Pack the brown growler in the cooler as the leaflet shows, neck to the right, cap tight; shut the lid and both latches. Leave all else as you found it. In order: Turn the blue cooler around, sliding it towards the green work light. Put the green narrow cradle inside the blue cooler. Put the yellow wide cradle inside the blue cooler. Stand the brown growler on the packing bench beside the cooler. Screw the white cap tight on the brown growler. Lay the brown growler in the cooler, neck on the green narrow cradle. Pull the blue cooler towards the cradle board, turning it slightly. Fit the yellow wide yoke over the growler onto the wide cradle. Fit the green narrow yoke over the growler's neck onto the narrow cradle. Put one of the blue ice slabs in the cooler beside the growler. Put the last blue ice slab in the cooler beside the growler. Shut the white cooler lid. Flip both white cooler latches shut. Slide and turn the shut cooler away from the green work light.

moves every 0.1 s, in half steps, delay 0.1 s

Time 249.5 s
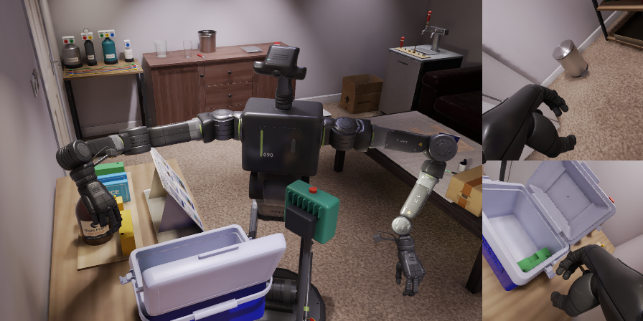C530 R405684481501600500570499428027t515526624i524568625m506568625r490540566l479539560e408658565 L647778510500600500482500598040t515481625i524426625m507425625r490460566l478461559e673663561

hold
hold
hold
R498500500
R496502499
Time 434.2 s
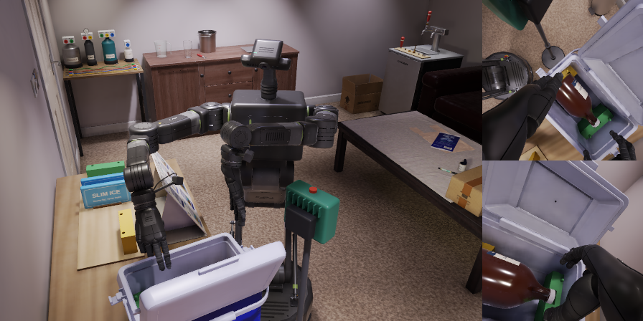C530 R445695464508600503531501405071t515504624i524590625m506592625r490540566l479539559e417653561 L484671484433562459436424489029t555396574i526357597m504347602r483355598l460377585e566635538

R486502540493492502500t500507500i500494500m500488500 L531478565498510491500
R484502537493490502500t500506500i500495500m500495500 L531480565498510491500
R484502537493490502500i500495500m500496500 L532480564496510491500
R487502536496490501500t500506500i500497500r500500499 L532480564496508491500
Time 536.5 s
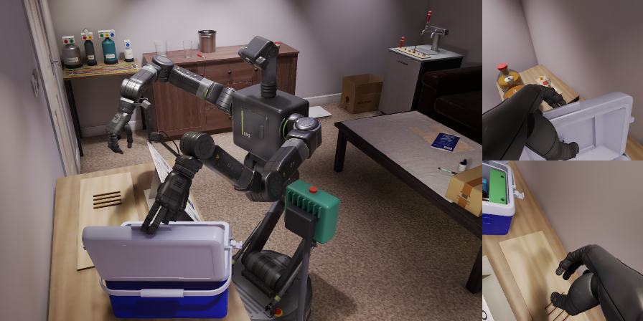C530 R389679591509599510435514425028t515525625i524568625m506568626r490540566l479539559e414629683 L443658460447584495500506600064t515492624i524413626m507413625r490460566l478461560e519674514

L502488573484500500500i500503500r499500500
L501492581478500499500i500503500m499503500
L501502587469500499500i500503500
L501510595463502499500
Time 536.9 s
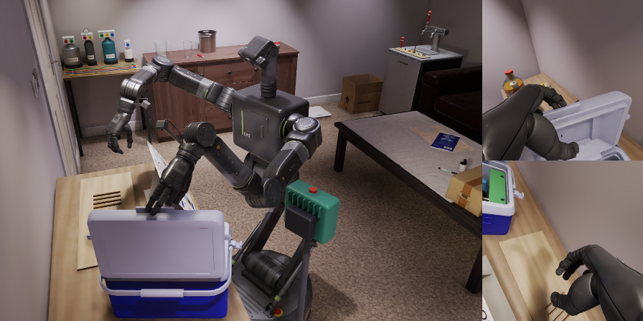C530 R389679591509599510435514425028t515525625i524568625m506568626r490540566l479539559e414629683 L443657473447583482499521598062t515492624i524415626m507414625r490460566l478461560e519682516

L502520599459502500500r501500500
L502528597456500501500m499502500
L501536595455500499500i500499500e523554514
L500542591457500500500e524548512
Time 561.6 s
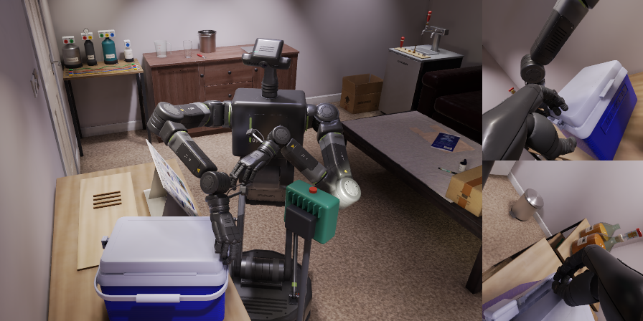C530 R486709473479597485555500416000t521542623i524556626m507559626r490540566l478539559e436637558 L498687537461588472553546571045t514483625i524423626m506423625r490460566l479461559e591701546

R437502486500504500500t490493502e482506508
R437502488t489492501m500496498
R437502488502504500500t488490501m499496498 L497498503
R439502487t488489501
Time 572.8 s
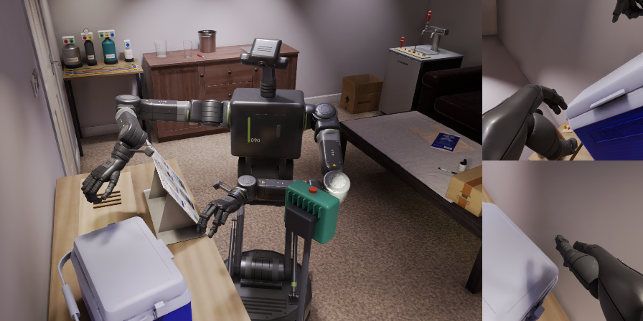C530 R399682515490596475441474423000t564595580i523580605m505584611r486579606l468568591e391651620 L475703500460564435534577555050t515486624i524420625m506421625r490460566l479461559e584693542

R546468581502500499500 L523482555e512504503
R530480555 L517490537e506502501
R516490527
hold
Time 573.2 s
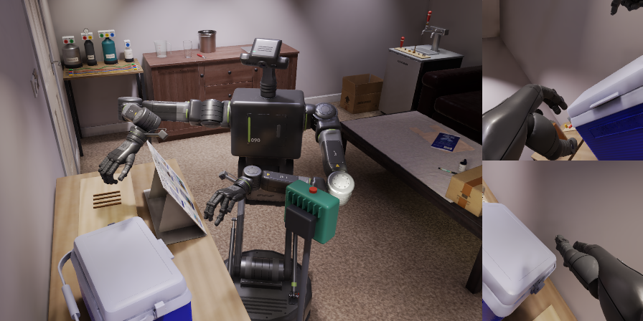C530 R405678527490597476441475423000t564595580i523580605m505584611r486579606l468568591e390654627 L479701509460564435534577554050t515486624i524420625m506421625r490460566l479461559e586693542

hold
hold
L501498502
hold
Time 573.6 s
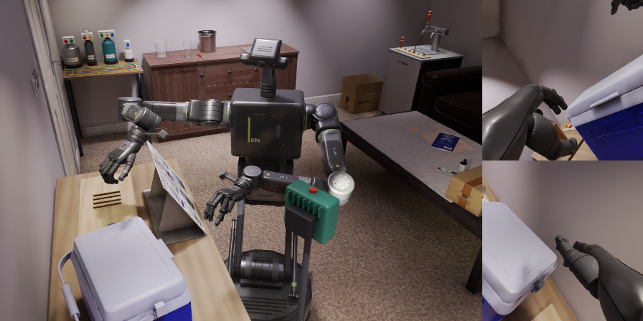C530 R405678527491597476441476423000t564595580i523580605m505584611r486579606l468568591e390654627 L479701508460564435534577555050t515486624i524420625m506421625r490460566l479461559e586693542

hold
L501498502
hold
hold
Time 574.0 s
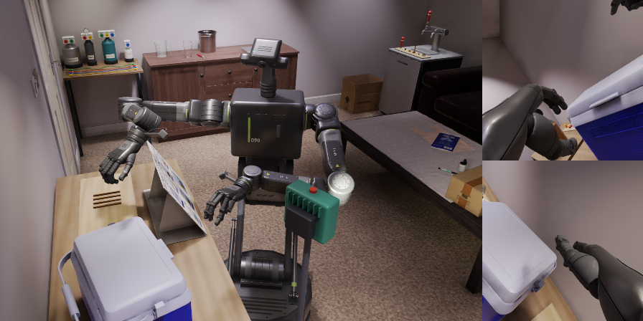C530 R405678527491597476441476423000t564595580i523580605m505584611r486579606l468568591e390654627 L478701509460564435534577555050t515486624i524420625m506421625r490460566l479461559e586693542

hold
hold
hold
hold
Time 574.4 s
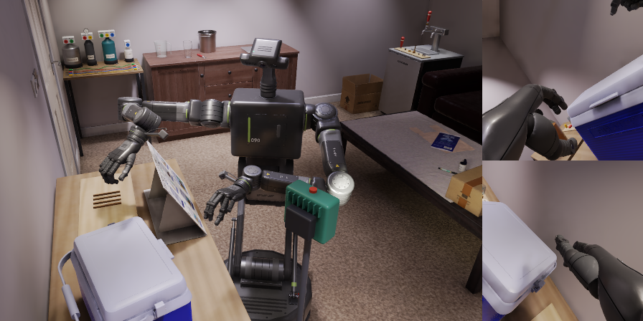C530 R405678527491597477441476423000t564595580i523580605m505584611r486579606l468568591e390654627 L478701509460564435534577555050t515486624i524420625m506421625r490460566l479461559e586693542

done
